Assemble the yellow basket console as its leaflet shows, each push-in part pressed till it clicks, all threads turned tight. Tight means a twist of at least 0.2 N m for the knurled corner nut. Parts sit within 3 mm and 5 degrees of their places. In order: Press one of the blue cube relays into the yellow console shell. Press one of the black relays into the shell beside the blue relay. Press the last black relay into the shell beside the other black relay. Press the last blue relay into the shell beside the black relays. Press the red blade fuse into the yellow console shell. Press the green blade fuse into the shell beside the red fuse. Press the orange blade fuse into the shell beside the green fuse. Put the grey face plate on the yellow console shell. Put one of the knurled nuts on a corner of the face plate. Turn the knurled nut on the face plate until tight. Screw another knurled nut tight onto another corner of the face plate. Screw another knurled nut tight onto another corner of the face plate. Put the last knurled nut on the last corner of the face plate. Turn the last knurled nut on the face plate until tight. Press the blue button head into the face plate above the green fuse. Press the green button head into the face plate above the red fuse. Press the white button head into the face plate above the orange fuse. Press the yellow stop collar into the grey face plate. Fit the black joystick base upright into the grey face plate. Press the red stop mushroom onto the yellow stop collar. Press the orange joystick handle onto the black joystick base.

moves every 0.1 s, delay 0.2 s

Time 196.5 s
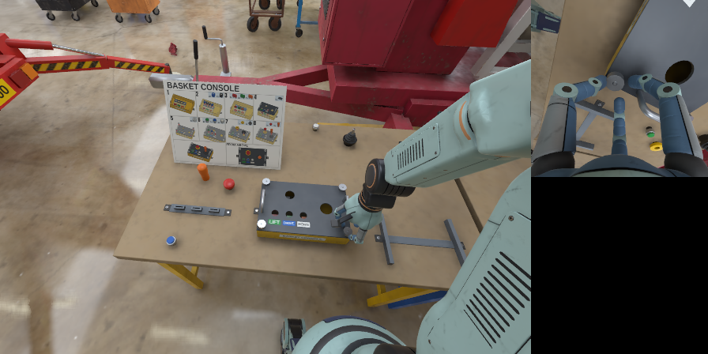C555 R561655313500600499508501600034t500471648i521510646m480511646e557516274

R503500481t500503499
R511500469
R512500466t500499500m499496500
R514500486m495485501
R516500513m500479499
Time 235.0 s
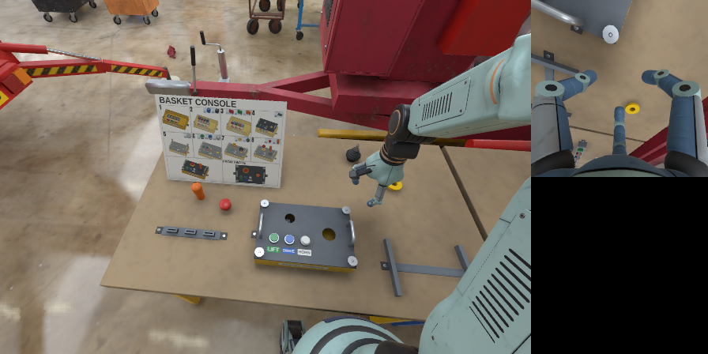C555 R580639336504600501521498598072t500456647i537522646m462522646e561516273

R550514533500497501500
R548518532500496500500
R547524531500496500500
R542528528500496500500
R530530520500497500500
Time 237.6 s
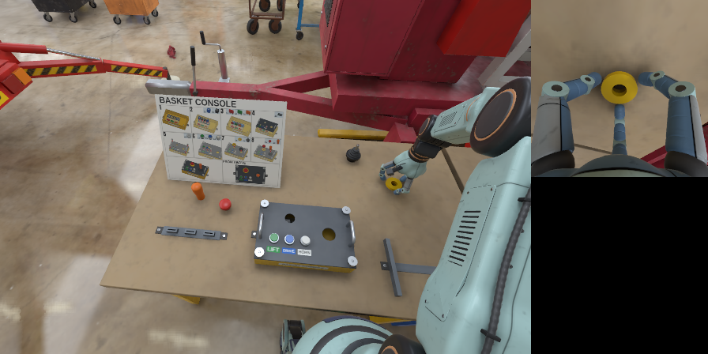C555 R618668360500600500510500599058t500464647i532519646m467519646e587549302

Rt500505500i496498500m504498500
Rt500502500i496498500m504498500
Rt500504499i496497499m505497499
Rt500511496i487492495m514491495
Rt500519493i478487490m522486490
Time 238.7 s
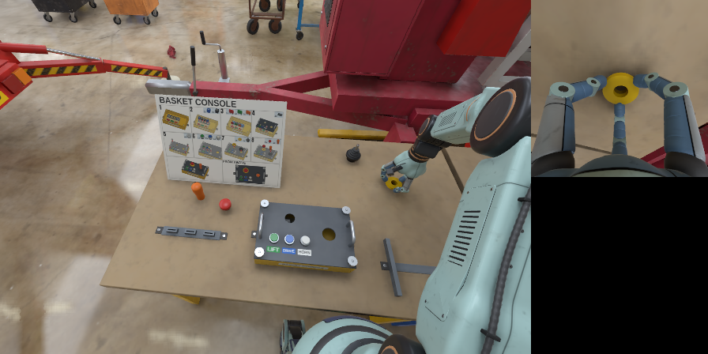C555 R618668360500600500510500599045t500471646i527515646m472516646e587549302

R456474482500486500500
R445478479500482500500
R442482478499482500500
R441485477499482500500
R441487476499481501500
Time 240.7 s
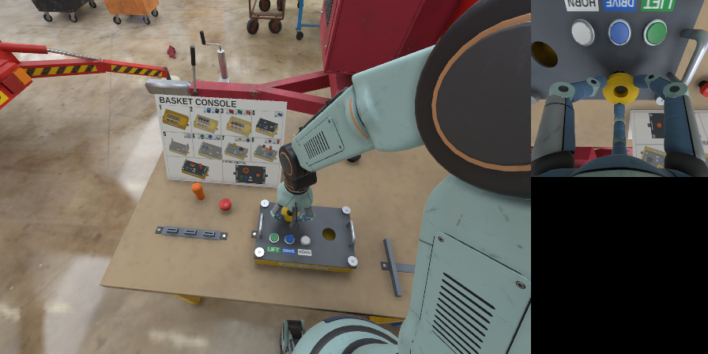C555 R519650322501600500419500559045t500471646i526515646m472516646e539517275

R502509496501500500500
R501512497
R500511500
R500507500
Rt500518493i477490490
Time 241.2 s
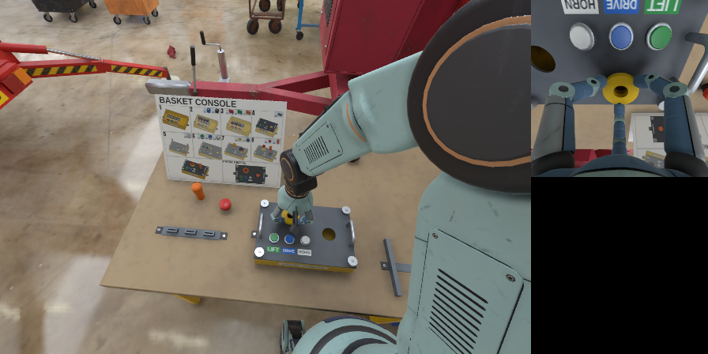C555 R520653321500600501419500559045t500471646i526515646m472516646e538518277

hold
hold
R500500500
R500497501
R500495501
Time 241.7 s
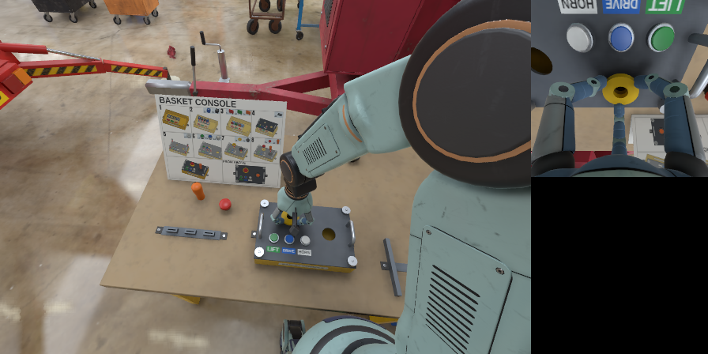C555 R520654321500600501419500559044t500472646i525516645m471516646e538519278

R500494500
hold
hold
hold
R500501500500500499500m526487488
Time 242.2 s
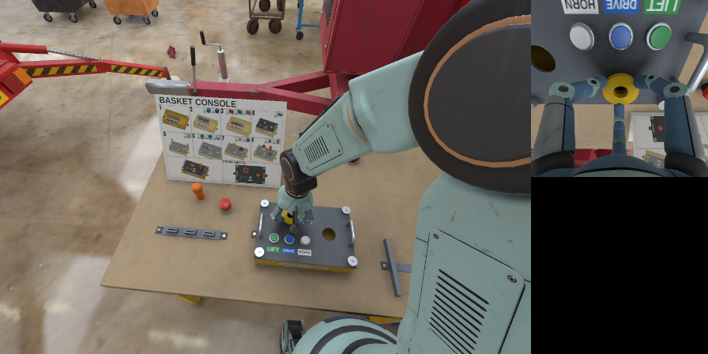C555 R520652321500600501419500559045t500472646i525516645m471516646e539518276

R500503500501500499500
R500506500
R500507499
R500505500
hold
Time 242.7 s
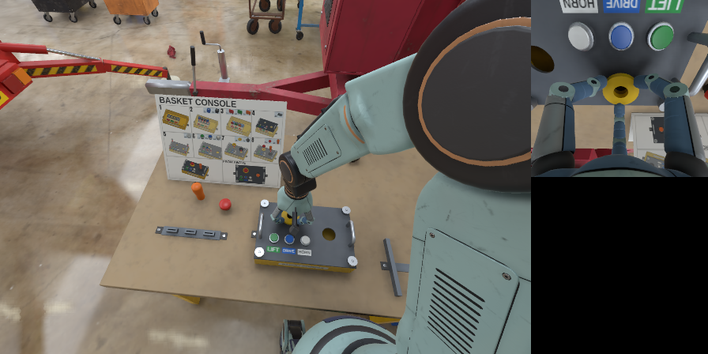C555 R520654321501600502419500559045t500472646i526516645m472516646e538518277

hold
hold
R500501499t500526487i468483482m535480478
R500502500t500522490i473486486m530483484
R500502500t500507498i490495497m511494497
Rt500498500i501501500m499500500
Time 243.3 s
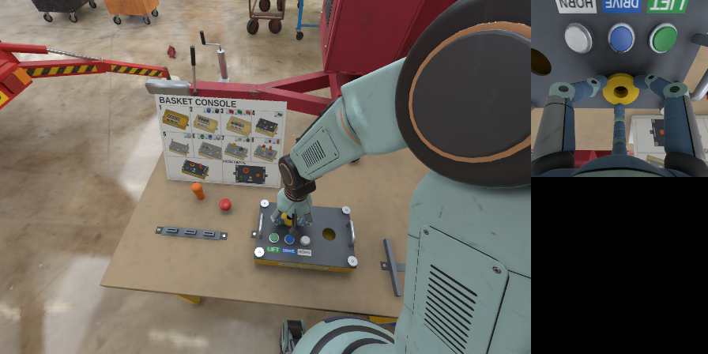C555 R520655321501600502419500559044t500472646i526516645m472516646e538519278

Rt500496500i503502500m497501500
Rt500495500i504503500m496502500
Rt500493500i505503500m496503500
Ri504501501m497502500
Rm500501500
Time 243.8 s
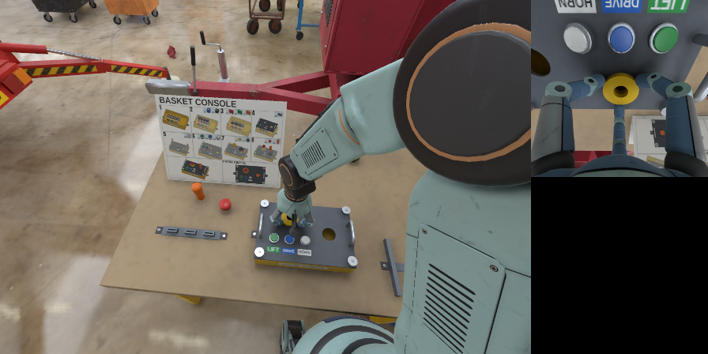C555 R520656321501600502419500559053t500467646i529518646m468518647e537519278

Rt500499501m501499500
R500497500m501499500
R499494501t500505500i495497500m505497500
R499493502499500501500t500512500i490494500m510494500
R499493502498500501500t500512500i490494500m510494500
R499496502t500511500i490494500m510494500
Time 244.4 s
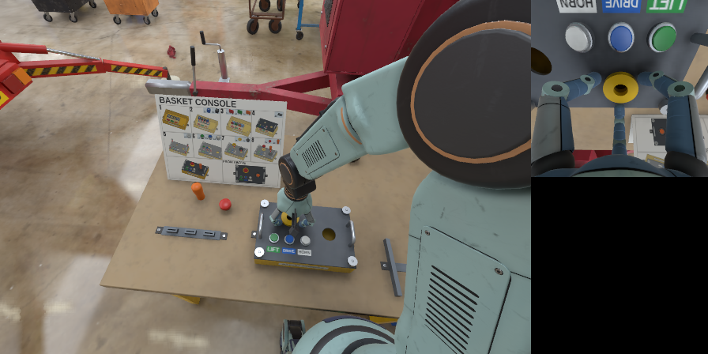C555 R520654321501600502419500559057t500463647i532518647m468518647e538519277

Rt500508497i490494496m510494496
Rt500503500i496498500m504498500
Rt500508497i490494496m510494496
Rt500516493i481489489m519489489
Rt500503499i496498498m504498498
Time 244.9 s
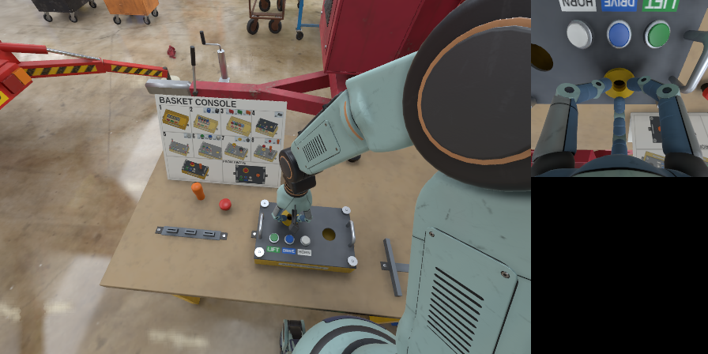C555 R519652322500600500419500559025t500479645i517510645m482510645e538518277

Rt500493503i508505504m492505504
R500502500t500489505
R501504500i508505504
R501505500
R500505500
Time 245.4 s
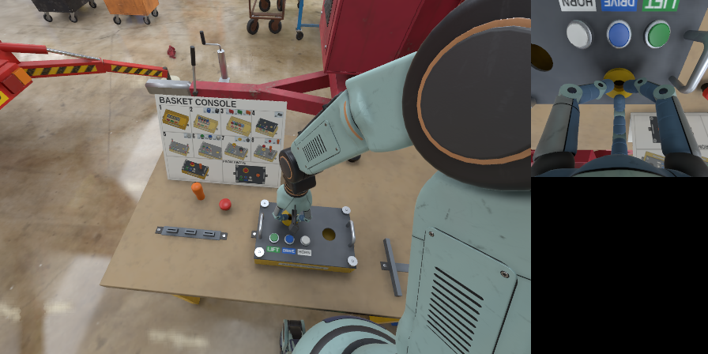C555 R519653322500600500419500559021t500481646i515509645m484509645e538518277

R500507500i502501501m499501501
R500508500t500498501m498501501
R500508500
Rt500502500i497498499m503498499
Rt500506498i492495497m508495497
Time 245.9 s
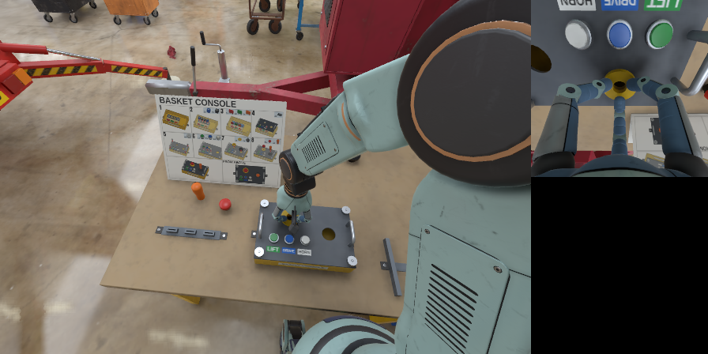C555 R519654322500600500419500559024t500480645i517510645m483510646e538519278

Rt500508497i489494495m511494495
R500505501i492495496m508495496
R500493504t500499500i502501500m498501500
R505479509t500486503i516509504m484509504
R518476520500504501500t500477504i523513505m477513505
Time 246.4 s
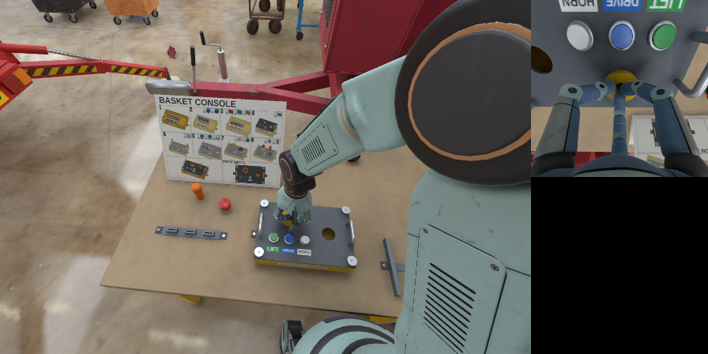C555 R520654322501600500419501559006t500486643i508505641m492505641e538519278

R530482531500507501500t500481503i520512504m480511504
R537488540500508500500t500489501i512507502
R541491545500509499500
R540494544500510499500
R541495544501510499500
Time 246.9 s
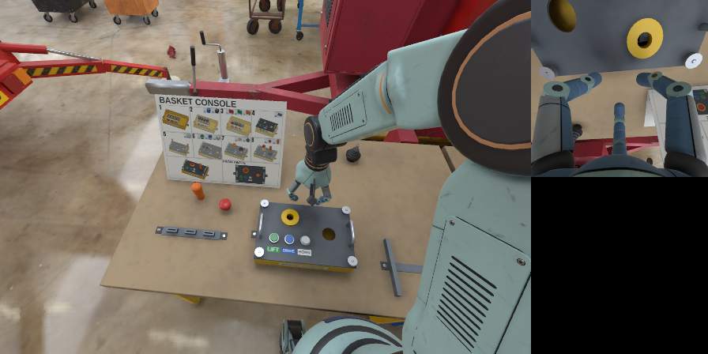C555 R534644337499600500425500567057t500462647i531518647m468518647e545518278

R541497544501509499500
R542499544500509500500
R541500544500509500500
R542500545501509499500
R541501545501510499500
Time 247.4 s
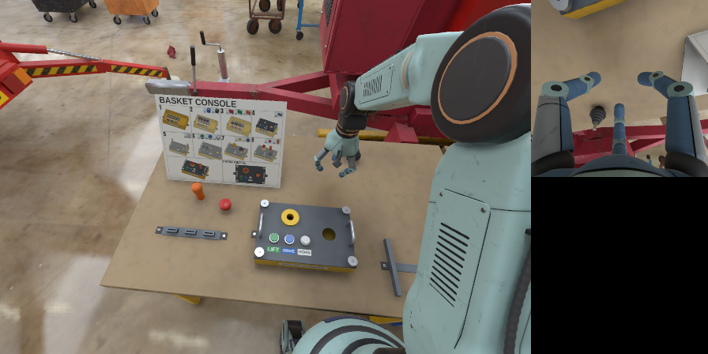C555 R557642361499600499439500579059t500462647i532519647m467519647e554527290

R541503545501510499500
R541505545501509499500
R540507543501509499500
R531509534501507500500
R523511525501504500500
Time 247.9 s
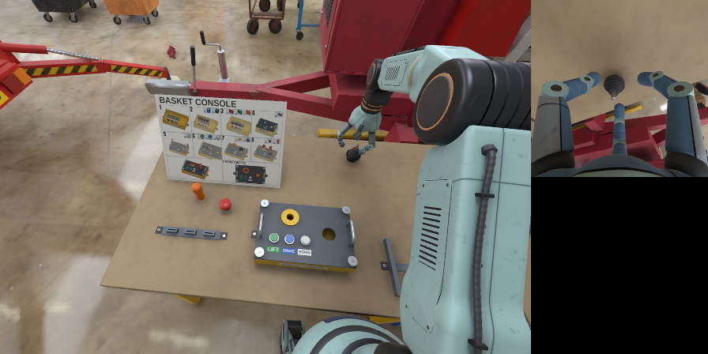C555 R580643385500600499454501589059t500462647i532519647m467519647e565545305

R512507513501502499500
hold
hold
hold
R498505496
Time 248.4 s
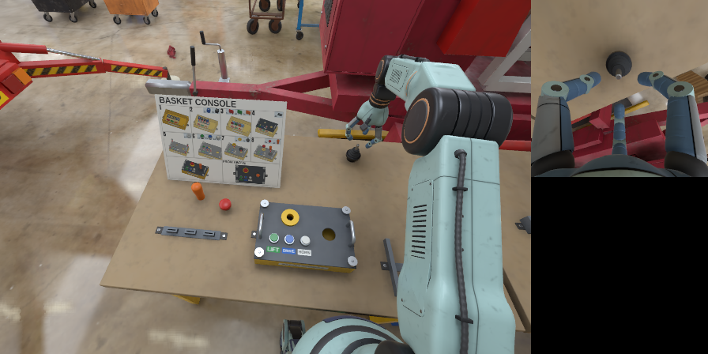C555 R589646394500600500459500591059t500462647i532519647m467519647e570559313

R496509493
R497512495
R499514497
R500516499
R500516500
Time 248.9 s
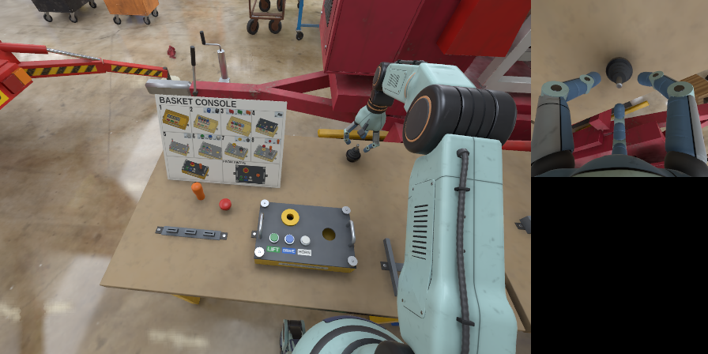C555 R588650392500600500459500591059t500462647i532519647m467519647e570557312

R500516500
R500516500
R500515500
R500512500
R499508500
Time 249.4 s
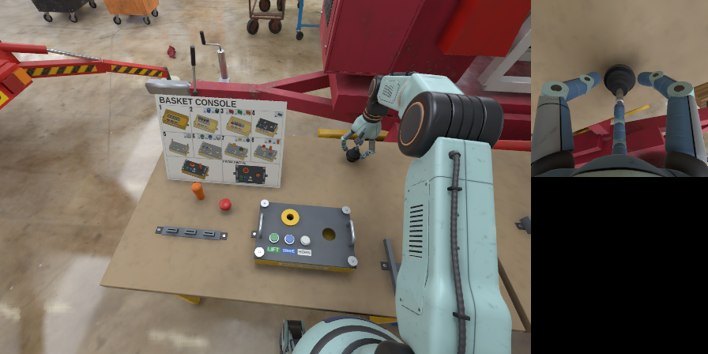C555 R588659392500600500459500591059t500462647i532519647m467519647e570561314

hold
R500500500
Rt500506500i495497500m505497500
hold
Rt500506500m505497500
Rt500506500i495497500m505497500
